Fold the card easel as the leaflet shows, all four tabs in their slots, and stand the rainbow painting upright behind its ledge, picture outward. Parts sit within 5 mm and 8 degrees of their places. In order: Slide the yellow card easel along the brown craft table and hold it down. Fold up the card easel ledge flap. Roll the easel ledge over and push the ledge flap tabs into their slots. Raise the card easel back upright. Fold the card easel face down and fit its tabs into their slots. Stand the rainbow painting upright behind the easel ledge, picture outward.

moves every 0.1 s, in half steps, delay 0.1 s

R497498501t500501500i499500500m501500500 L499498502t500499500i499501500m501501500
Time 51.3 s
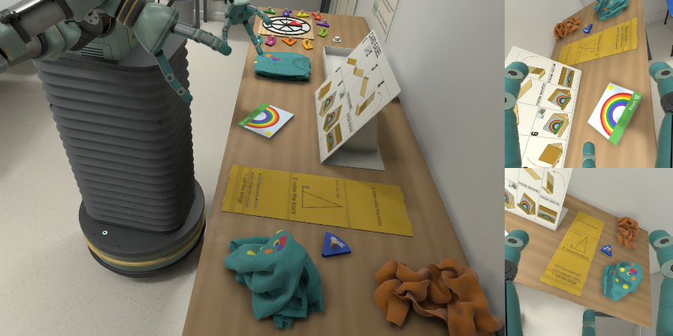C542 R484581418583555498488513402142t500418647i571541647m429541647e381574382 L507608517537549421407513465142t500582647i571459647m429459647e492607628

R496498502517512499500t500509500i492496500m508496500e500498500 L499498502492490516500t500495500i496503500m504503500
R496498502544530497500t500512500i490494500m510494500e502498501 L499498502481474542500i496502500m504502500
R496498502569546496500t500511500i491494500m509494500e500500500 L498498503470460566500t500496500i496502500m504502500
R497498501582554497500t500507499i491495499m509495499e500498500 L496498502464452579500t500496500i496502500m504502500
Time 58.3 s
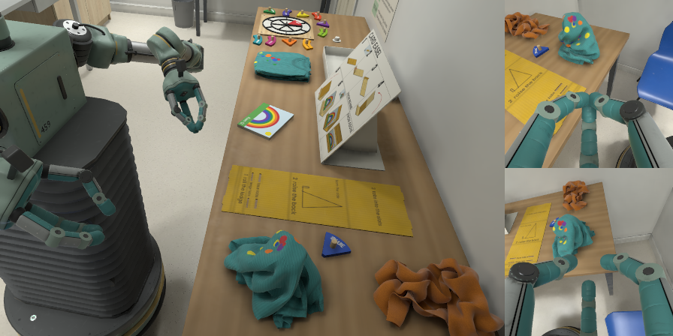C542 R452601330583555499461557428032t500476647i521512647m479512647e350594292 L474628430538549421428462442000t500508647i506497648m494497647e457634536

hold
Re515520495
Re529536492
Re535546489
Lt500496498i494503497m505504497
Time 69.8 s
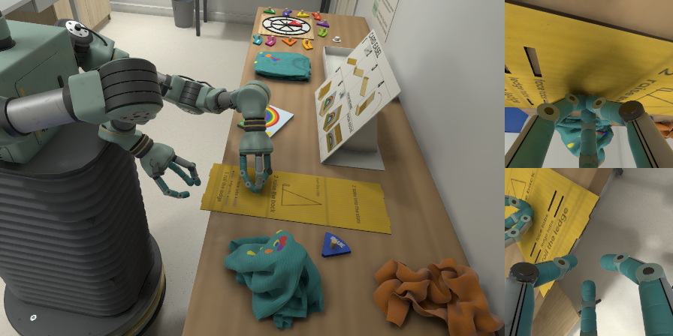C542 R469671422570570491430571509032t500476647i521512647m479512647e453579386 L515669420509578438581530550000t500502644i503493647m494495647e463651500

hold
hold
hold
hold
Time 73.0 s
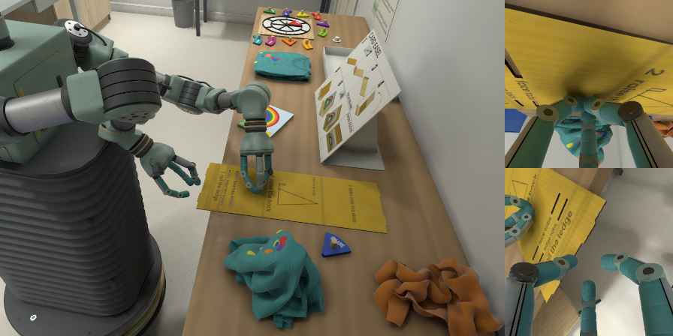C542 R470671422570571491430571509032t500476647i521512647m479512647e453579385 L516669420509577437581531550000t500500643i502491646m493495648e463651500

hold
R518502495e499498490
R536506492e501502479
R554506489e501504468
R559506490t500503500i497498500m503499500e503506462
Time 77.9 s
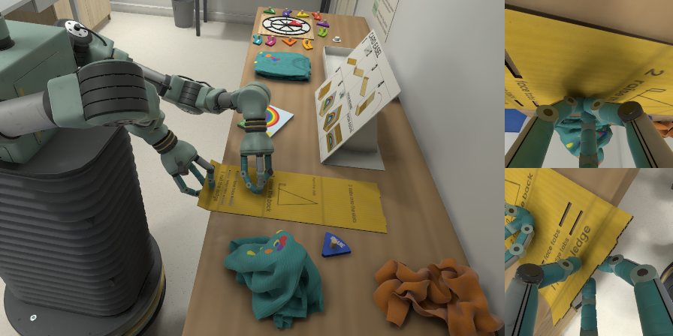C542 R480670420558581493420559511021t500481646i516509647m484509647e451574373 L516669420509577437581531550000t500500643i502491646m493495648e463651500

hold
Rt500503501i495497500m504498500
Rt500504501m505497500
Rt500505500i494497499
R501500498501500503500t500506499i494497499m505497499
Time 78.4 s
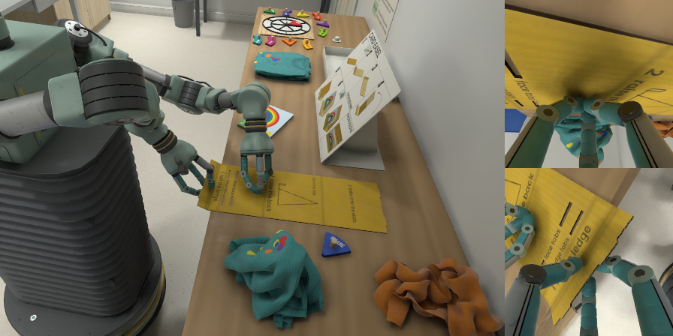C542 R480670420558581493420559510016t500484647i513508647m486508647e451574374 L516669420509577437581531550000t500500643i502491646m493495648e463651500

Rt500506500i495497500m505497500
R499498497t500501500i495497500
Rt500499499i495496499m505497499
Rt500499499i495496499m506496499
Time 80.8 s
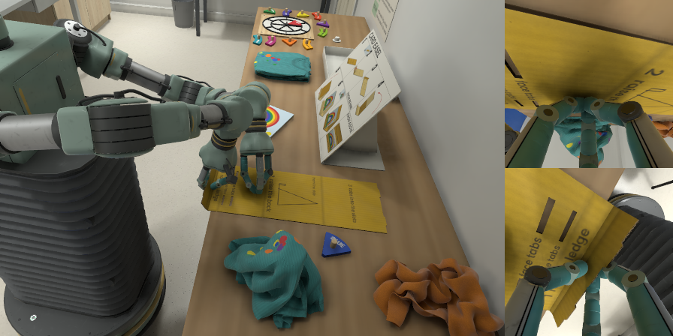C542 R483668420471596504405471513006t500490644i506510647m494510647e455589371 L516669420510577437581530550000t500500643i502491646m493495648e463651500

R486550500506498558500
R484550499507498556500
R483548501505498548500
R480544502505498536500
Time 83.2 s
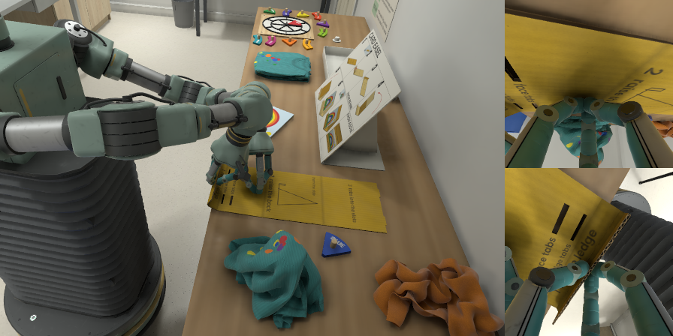C542 R489662419464593504407464512002t500492646i506508647m494508647e456592376 L516669420510577437581530550000t500500643i501491646m493495648e463651500

Ri487488491m512489492
R509496496t500510495i486487490m513488491
Rt500511494i485487489m514487490
Rt500512494i484486488m515487489
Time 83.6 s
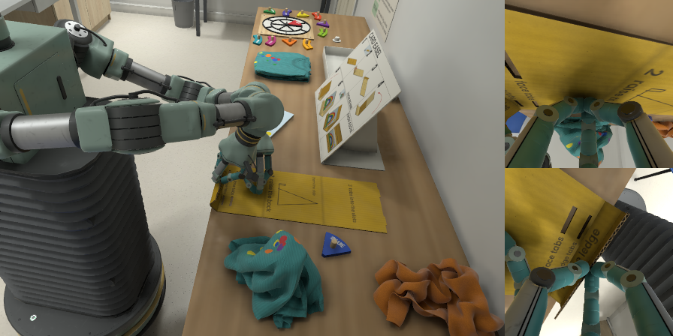C542 R491661419462592505408462511002t500492646i506508648m494508647e456592378 L516669420510577438581530550000t500500643i501491646m493495648e463651500

Rt500512493i483485487m516486488
Rt500513493i481485486m517486487
R507498497t500511494i484487488m515487489
R504496498499500494500t500506497i491491493m508491494
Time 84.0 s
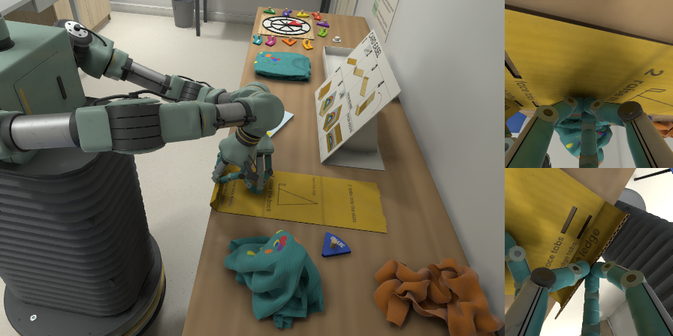C542 R491661419462592505408461511002t500492646i506508648m494508647e456592378 L516669420510577437581530550000t500500643i501491646m493495648e463651500

R502496497498500492500t500497500i502497498m498497499
R497494498499500487500i503498499
R495492497498500485500t500492500i506500499m493500499
R492490497498500485500t500496501i504498500m496498500
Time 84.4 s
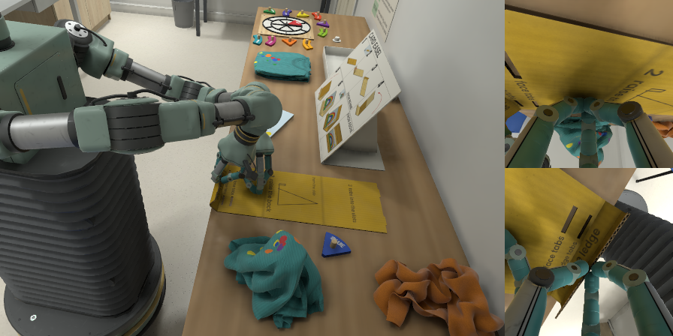C542 R490660419466594504407465511006t500490646i508508647m492508647e455590375 L516669420509577437581531550000t500500643i501491646m493495648e463651500

R489490498498500485500t500493501i508500500m491500500
R489492498498500485500t500496500i508499500m492500500
R488492500497500482500i507500499m492500499
R486492500497500479500i505499500
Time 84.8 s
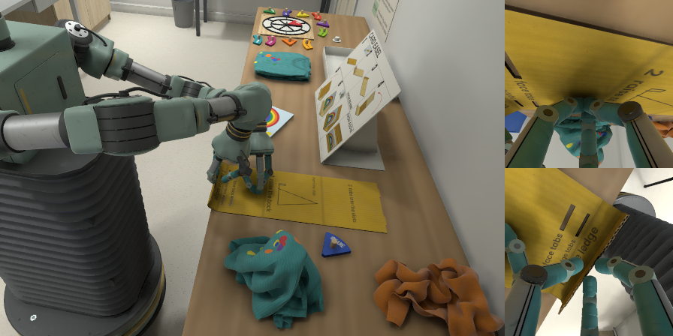C542 R489659419473596503404473512019t500483647i515509647m485509647e454587371 L516669420509577437581531550000t500500643i501491646m493495648e463651500

R480492502495500473500i500501500m501500500
R476492501495500466500i498500500
R473494502495500459500i497500500m503500501
R470494502495500455500
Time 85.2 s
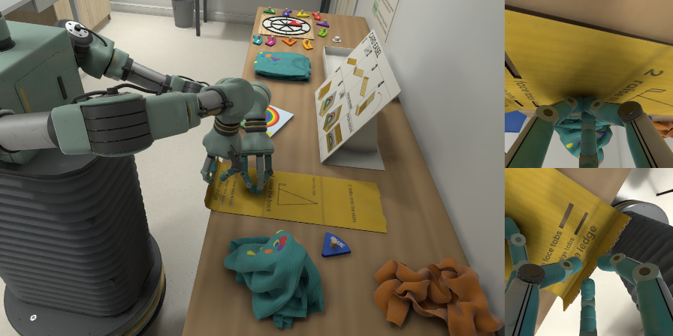C542 R487658419487599501402487512022t500482647i518509646m483509646e452582365 L516669420509577437581531550000t500500643i501491646m493495648e463651500

R467498503495500455500m501500500
R467500503495500455500
R467506503494500454500
R467510503494500454500
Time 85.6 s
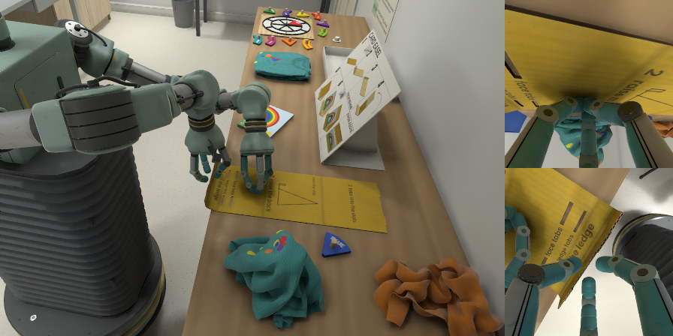C542 R482658420516599498402516512020t500482647i516509646m484509647e449575360 L516669420509577437581531550000t500500643i501491646m493495648e463651500

R466514505494500454500
R469518504495500455500
R472526504495500455500
R477536502495500455500
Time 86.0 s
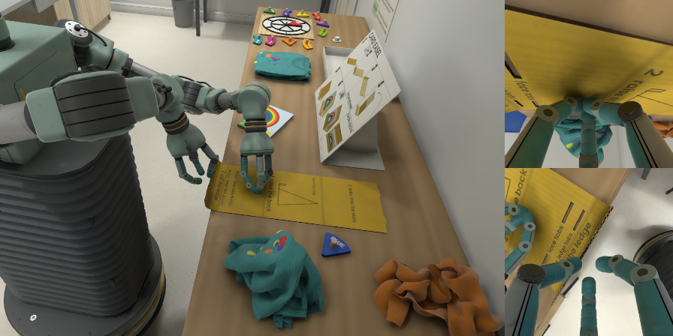C542 R478660420539592495409539511020t500482647i516509646m484509647e448572362 L516669420509577437581531550000t500500643i501491646m493495648e463651500

R482536503496500462500
R487532501498500470500
R494520501498500480500
R497510501
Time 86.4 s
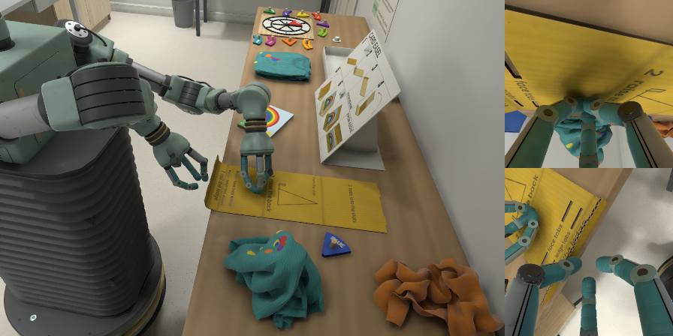C542 R475665421560580493421560510020t500482647i516509646m484509647e451575373 L516669420509577437581531550000t500500643i501491646m493495648e463651500

hold
hold
hold
R509502496
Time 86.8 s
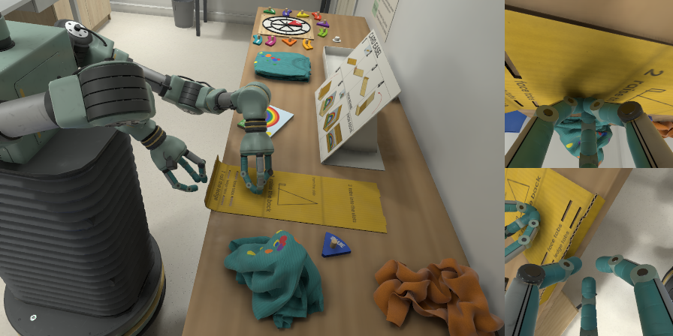C542 R475666421562578492423563509020t500482647i516509646m484509647e451575374 L516669420509577437581531550000t500500643i501491646m493495648e463651500

R520504494 L497534498
R530504493 L497536498
R533500492 L497538498
R535496494 L497540498
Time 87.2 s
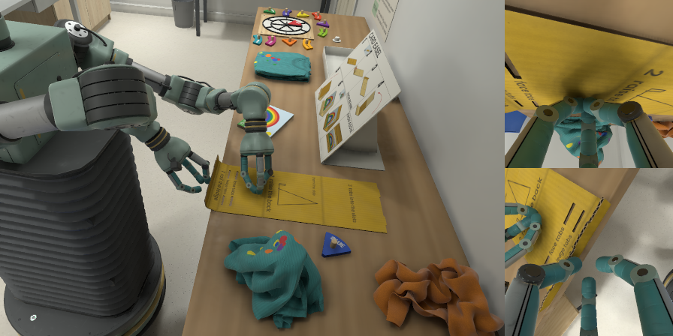C542 R478667421562578492423563509019t500483646i516509646m484509647e451576373 L516669420509577437581531550000t500500643i501491646m493495648e463651500

R535496494 L497542498
R535504494t500496502 L497544498
R533516492501500503500t500493504 L497546498
R533526492t500489505e506520494 L497548498
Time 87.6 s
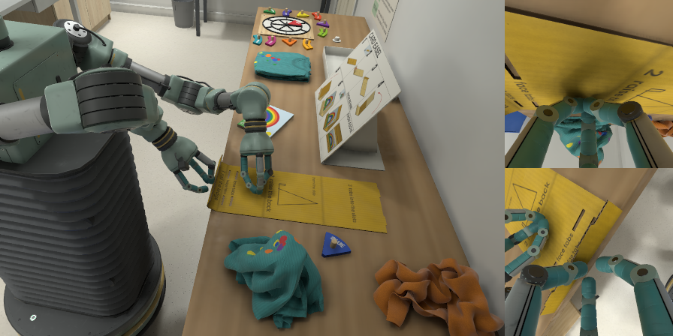C542 R482666420563578492423563509014t500491642i516509646m484509647e451576370 L516669420510577437581530550000t500500642i501490646m493495648e463651500

R533534492501500506500t500485507 L497550498
R535534494502500508500t500482509 L495552497
R538532493501502513500t500478511 L495554497
R538520493503502525500t500475512m500498500
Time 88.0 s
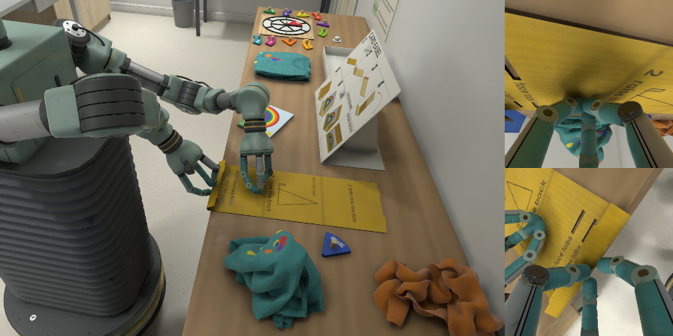C542 R485669420560580493421560509018t500487644i515511647m485512646e452579369 L516669420511577437581530550000t500500642i501490646m493495648e463652500

R531510491503502537500t500480507
R524498492507500545500t500490503i501496500m499496500 L494554498
R520492494508500548500t500505498
R518492495508500548500t500512496i501494500m500493500
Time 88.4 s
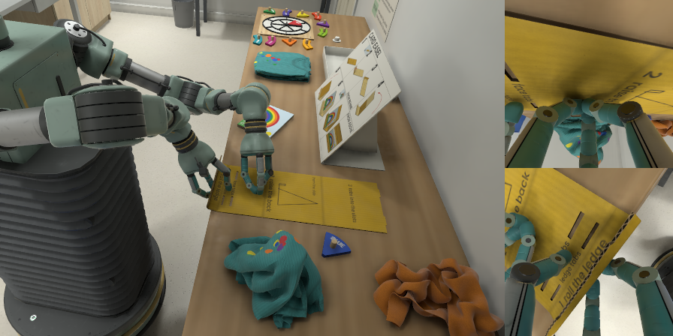C542 R487670419543590494410543511032t500468651i514514647m485515647e452580365 L516669420510577437581530550000t500498641i500489646m492495648e463652500

R515492498508500548500t500512496
R513492499508500548500t500508497i501492500m501491499
R513496499508500548500t500508497m501490498
R511500497507500549500t500508498i501491499m501489498 Lt500487492i476526475m535518471
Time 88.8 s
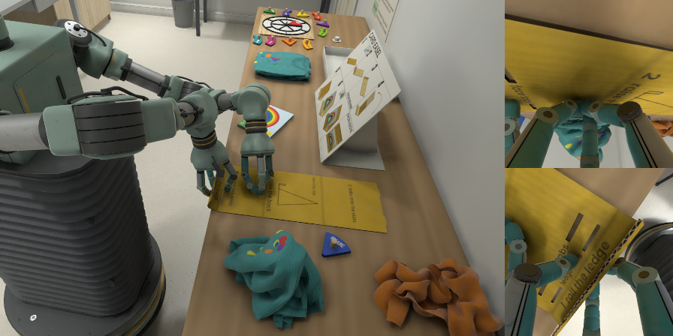C542 R489669419514599498402514512028t500477648i515514648m484515648e452583363 L517670420511577437581530550001t500496640i498488645m491497648e463652500

R511502497507500549500t500509497i500490498m501489497 Lt500491495i480525479m532516475
R511504497509500550500t500509498i500489498m502488497 Lt500494498i485522485m528513481
R508506498509500550500t500509497i500488497m502487496 Lt500498500i489520489m523510486
R508506498508500548500t500505499i501488497m501487496 Lt500502503i494517494m517507491
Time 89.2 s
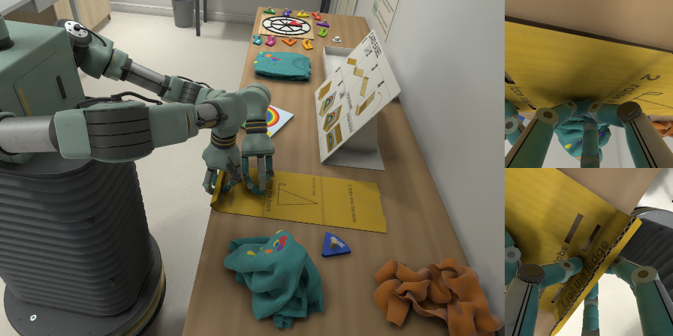C542 R489668419491600501401491513021t500485645i515512648m484512647e454586366 L517670420511577437581530550001t500496640i498488645m490497648e463652500

R508506498505500541500t500501500i501488497m501487496 Lt500505505i499514497m513505494
R506506499504500528500t500501501m501488497 Lt500505504
Rt500500501i501490498 Lt500504504i498515496m514505492
Lm514505493
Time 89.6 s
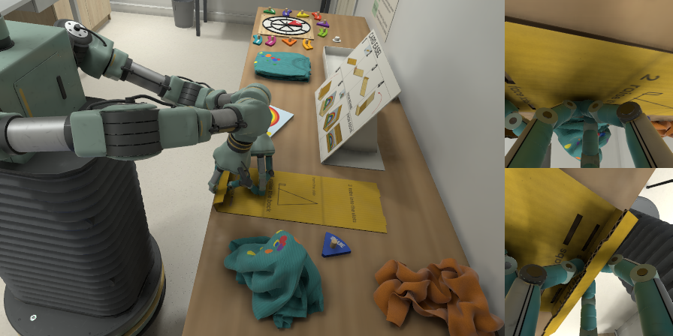C542 R490668419471596503405471512016t500486645i516508646m485508646e456592373 L517670420511577437581530550002t500496640i498487645m490497649e463652500

Rt500499502 Lt500505504i498515497
Rt500498502i500493499m500492498
Rt500497502i500494499m500493499
Ri500495499
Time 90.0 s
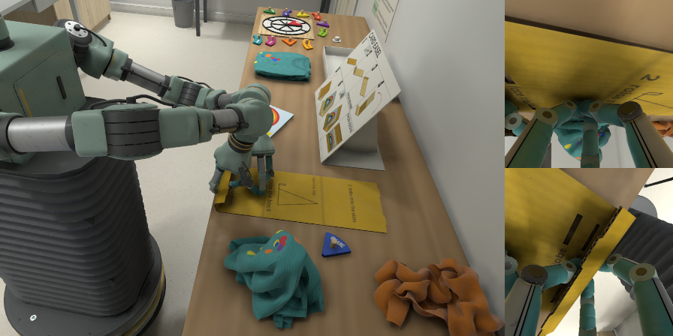C542 R490667419470595503405470512016t500485646i516506646m485506646e456592374 L517670420511577437581530550002t500497640i498487645m490497649e463652500

Rt500496502m500494499
R500498500502500501500t500495502i501496499m500495499
R501482498
R498462499500500493500t500495502i500497500m500496499
R496444500498500485500t500495502i500498500m500497499
R490440501496500472500t500499500i499499499m501498498
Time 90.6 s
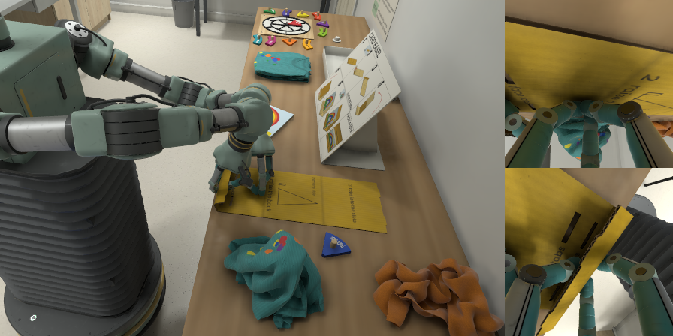C542 R490666419470595503405470512020t500481647i517506647m484506647e455591373 L517670420510577437581530550002t500496639i498487645m490497649e463652500

R483454501495500464500t500500499i500500499m500499499
R476472501495500459500t500500499i501503500m498502500
R473486502494500456500t500499499i502505500m498505501
R470494502495500455500m498505501
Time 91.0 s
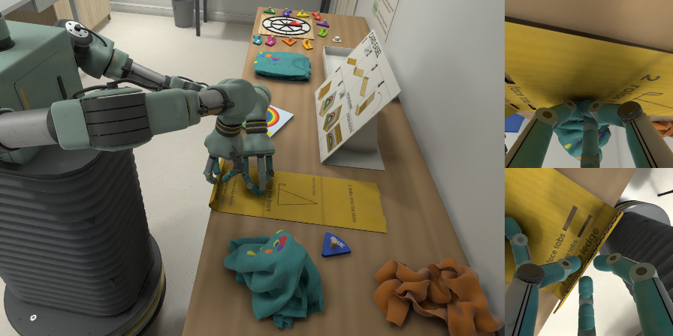C542 R488658419488599501401488512020t500480647i517506646m484505646e452581367 L517670420510577437581530550002t500496639i498487645m490497649e463652500

R469500504495500455500e480454480
R470504502495500455500i500501501
R472506504495500455500
R475510503494500456500
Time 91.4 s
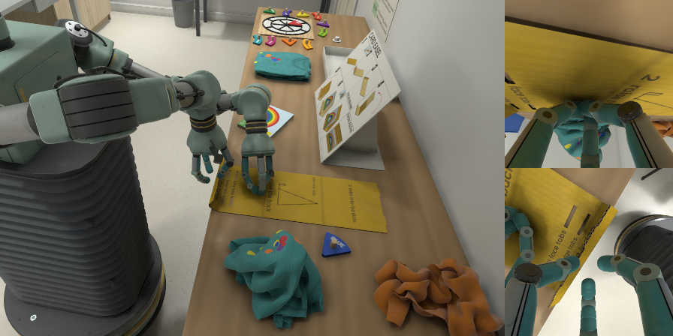C542 R484658420514599498402515512025t500479647i518510646m482510646e448573362 L517670420510577437581530550002t500496639i498487645m490497649e463652500

R477514502494500456500
R480520502494500456500
R483522501494500454500
R485522502495500455500
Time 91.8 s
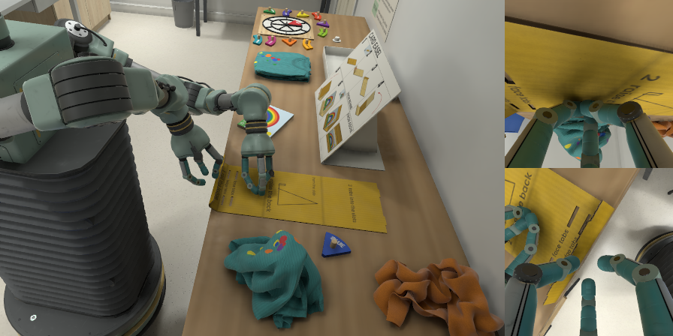C542 R481660420539592495409539511025t500479647i518510647m482510646e447568365 L517670420510577437581530550002t500496639i498487645m490497649e463652500

R485522502494500456500
R488518504497500463500
R491512504496500472500
R494506501499500483500
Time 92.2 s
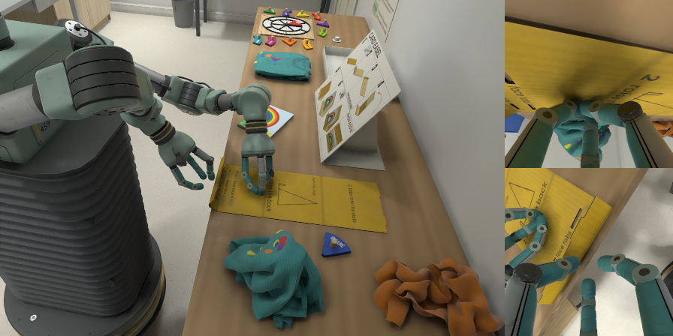C542 R479663420560579492421561510025t500479647i518510647m482510646e449569373 L517670420510577437581530550002t500496639i498487645m490497649e463652500

hold
hold
hold
R501500498
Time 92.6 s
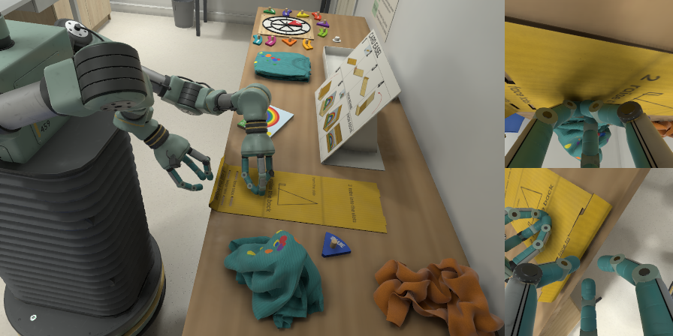C542 R478664420566575492426567509025t500479647i518510647m482510646e449570377 L517670420510577437581530550002t500496639i498487645m490497649e463652500

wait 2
R504502498499500497500
R508502498
R517506496500500493500e503504511
R522508495498500492500
R528510494
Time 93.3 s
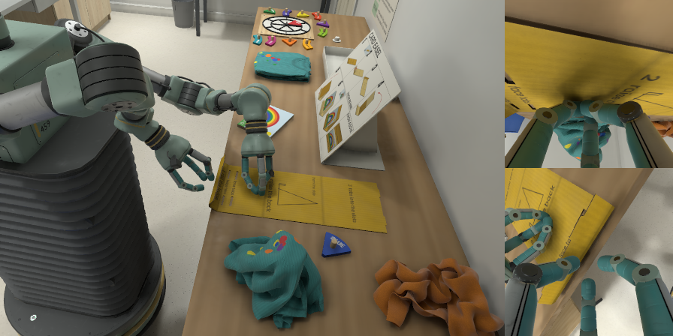C542 R480664420567573491427568509025t500479647i518510647m482510646e450570378 L517670420510577437581530550002t500496639i498487645m490497649e463652500

R529508495
R532510494
R532512494502500501500
R532514494501500506500
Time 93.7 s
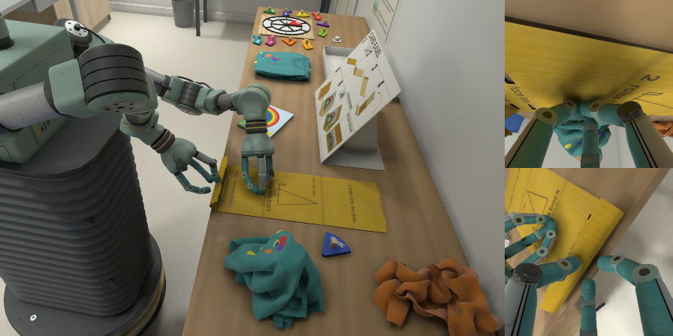C542 R484665420570571491429570508024t500480646i518510647m482510646e450571379 L517670420511577437581530550002t500496639i498487645m490497649e463652500

R528512494503500511500t500499501
R522510495502500523500
R517506496505500534500
R512504496507500542500
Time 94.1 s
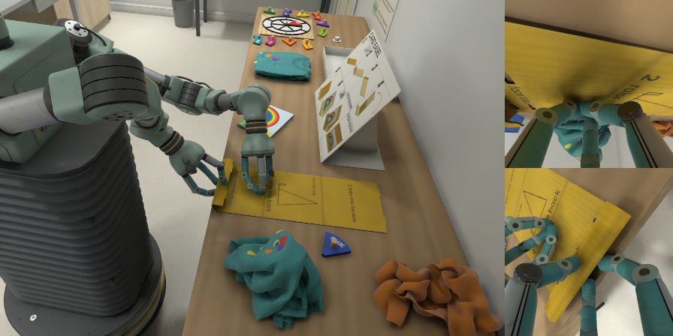C542 R488667419565576492425565509025t500480646i517511647m482510646e451573373 L517670420511577437581530550002t500496639i498487645m490497649e463652500

R509502496507500545500t500499501e493500458
R508500498507500542500i501499499e495500471
R507500500506500535500
R506502499505500522500m500499500
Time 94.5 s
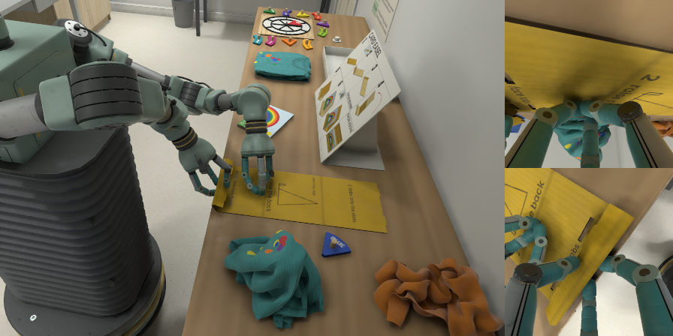C542 R489667419545589494412546511026t500479647i518511647m482511647e450573368 L517670420511577437581530550002t500496639i498487645m490497649e463652500

hold
hold
R500504500501500503500i500498500m500498500
hold
